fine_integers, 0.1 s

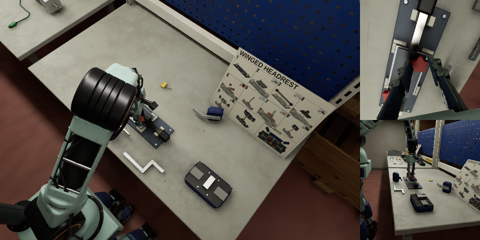R 424 177 936, -1 0 -100, -83 -55 1, 36. Base. Camera 210 -247 1830, 33 30 -90, 68 -73 0
42389,17731,93567,27645,-14813,-113,3619,0,0,0

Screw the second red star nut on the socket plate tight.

42490,17794,93568,24514,-19598,-129,2876,14,18,0
